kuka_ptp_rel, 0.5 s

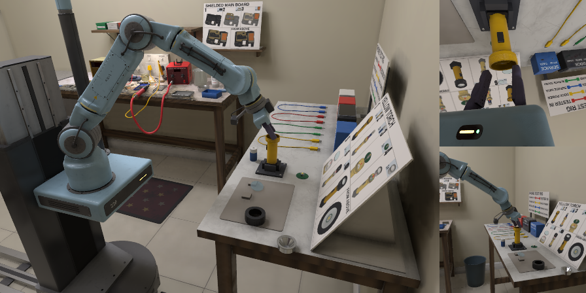R joints -26 33 -15 91 14 32 -25, 672 190 141, 49 18 -85, -28 96 4, 38. Torso joints 412. Base. Camera 849 -721 533, -33 84 -44, 94 35 -4

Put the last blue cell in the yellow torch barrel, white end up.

PTP_REL {A1 -3.62, A2 -3.97, A3 -1.14, A4 4.00, A5 -1.53, A6 -1.46, A7 2.13}
